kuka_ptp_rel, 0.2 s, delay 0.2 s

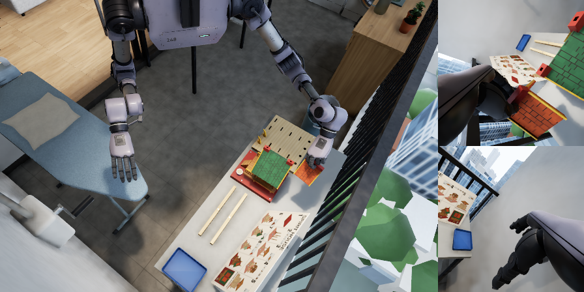R joints -20 8 135 0 -55 1, 418 -301 420, 39 -10 -91, 92 9 39, 96, tips 15 -12 123, 26 105 124, 5 106 125, -16 106 122, -40 102 103. L joints 8 38 90 63 -65 -72, 517 445 320, 30 17 -94, -49 87 0, 9, tips 15 -36 124, 22 -59 125, 5 -59 125, -12 -42 56, -28 -40 51. Torso joints 779. Base. Camera 952 -164 1381, -49 18 -85, 26 96 6

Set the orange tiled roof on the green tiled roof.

R: PTP_REL {A1 0.00, A2 -0.11, A3 0.00, A4 -0.01, A5 -0.01, A6 -0.09}
L: PTP_REL {A1 -5.30, A2 -0.49, A3 8.44, A4 -4.83, A5 1.16, A6 7.86}
L: GRIP(0.0)
L: SET_index({index_x 0.0, index_y 1.0, index_z -0.1})
